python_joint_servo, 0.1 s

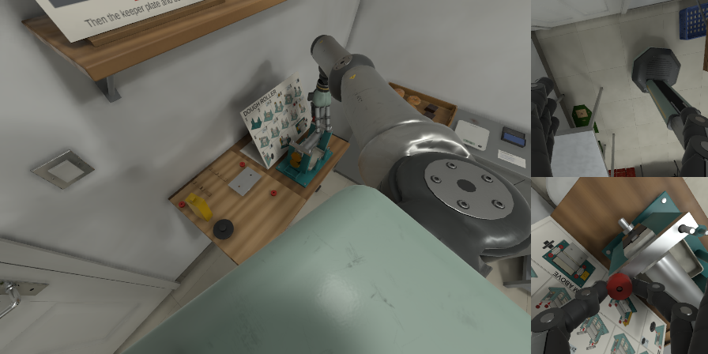R joints 85 42 -127 17 -71 37 -84, 562 -654 178, 1 0 -100, -92 40 -1, 20, tips 0 -20 145, 23 94 136, 0 18 146, -23 94 136. L joints 21 146 -8 115 -83 57 -166, 295 469 577, 0 -2 -100, 0 -100 2, 126, tips 0 76 145, 23 -74 147, 0 -74 147, -23 -74 147. Torso joints 933. Base. Head -36 56. Camera 112 -41 767, 45 -33 -83, -59 -81 0
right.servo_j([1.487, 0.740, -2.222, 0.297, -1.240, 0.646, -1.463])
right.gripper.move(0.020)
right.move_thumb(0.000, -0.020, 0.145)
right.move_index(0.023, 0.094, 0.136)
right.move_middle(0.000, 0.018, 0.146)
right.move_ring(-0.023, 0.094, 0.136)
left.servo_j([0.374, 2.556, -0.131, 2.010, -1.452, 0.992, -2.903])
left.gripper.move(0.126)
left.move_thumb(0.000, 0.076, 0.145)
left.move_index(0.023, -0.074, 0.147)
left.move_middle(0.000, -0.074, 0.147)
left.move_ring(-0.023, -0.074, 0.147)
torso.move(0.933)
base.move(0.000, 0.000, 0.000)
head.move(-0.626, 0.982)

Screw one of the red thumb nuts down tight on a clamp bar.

right.servo_j([1.490, 0.734, -2.258, 0.298, -1.229, 0.673, -1.002])
right.gripper.move(0.005)
right.move_thumb(0.000, -0.010, 0.141)
right.move_middle(0.000, 0.001, 0.140)
right.move_ring(-0.023, 0.095, 0.136)
left.servo_j([0.375, 2.558, -0.131, 2.010, -1.454, 0.993, -2.905])
head.move(-0.623, 0.981)
